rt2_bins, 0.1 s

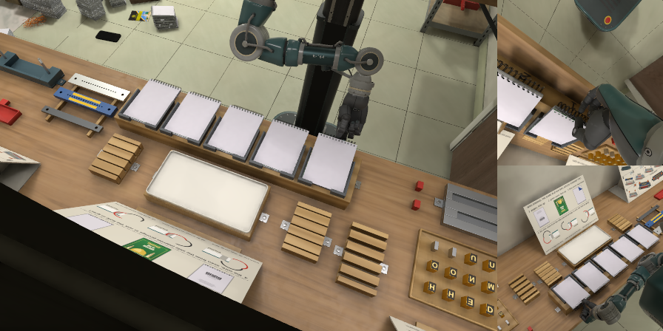R 368 125 60, 97 4 -25, -26 7 -96, 2, tips 17 33 107, 19 57 108, 7 44 68, -10 41 61, -21 40 55. Base. Camera 935 83 817, -46 -18 -87, -38 93 1

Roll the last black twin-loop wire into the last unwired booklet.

0 128 128 128 128 111 128 254 128 128 128 128 128 128 128 128 128 128 128 128 128 128 128 128 128 128
